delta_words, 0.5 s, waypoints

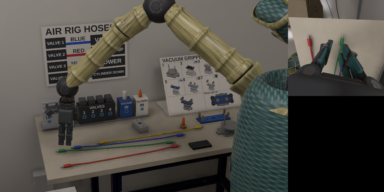R -322 819 1493, -10 99 0, -6 0 100, 30. Camera 1745, 0 39 92, 100 0 0

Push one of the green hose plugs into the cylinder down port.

R left 2 down 16 away 33 ccw 6 tipright 6
